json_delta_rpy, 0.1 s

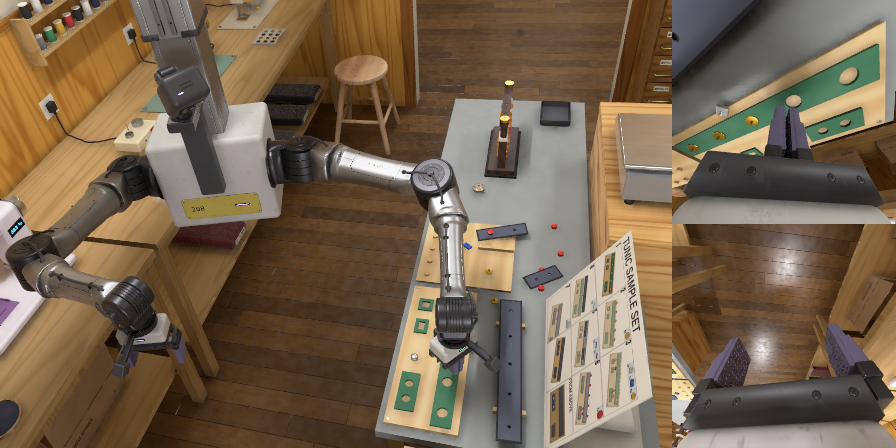R 576 -71 237, 0 0 -100, 0 -100 0, 94. L 545 553 72, 0 0 -100, 56 -83 0, 3. Base. Camera 1348 426 1243, -74 -8 -66, 1 99 -12

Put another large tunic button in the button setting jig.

{"left": {"position": {"x": 4.2, "y": -1.8, "z": -5.7}, "grip": 0.00}}
